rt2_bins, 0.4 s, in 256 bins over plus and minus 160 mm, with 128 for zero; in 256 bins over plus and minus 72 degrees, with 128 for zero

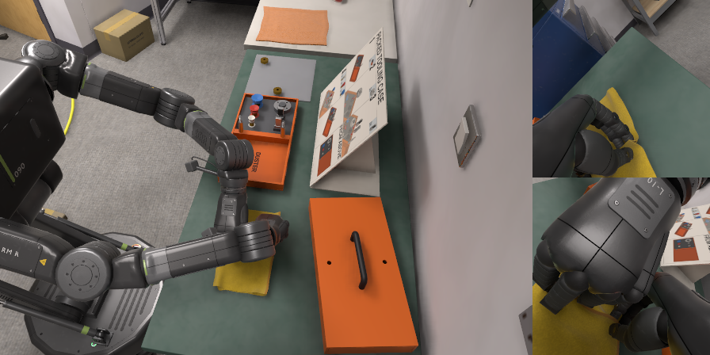R 654 -30 16, 11 0 -99, 1 100 0, 0, tips 16 39 125, 23 54 125, 5 51 126, -10 40 58, -21 40 53. L 561 -30 17, 9 -1 -100, -1 100 -1, 0, tips 14 -37 125, 24 -53 126, 7 -51 126, -10 -40 58, -21 -40 53. Base. Camera 734 -515 862, -11 63 -77, 98 17 0

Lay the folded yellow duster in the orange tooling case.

0 129 128 150 128 128 128 255 128 128 128 128 128 128 128 128 128 128 129 127 128 129 127 129 128 149 128 128 128 255 128 128 128 128 128 128 128 128 128 128 127 127 128 127 127 128 128 128
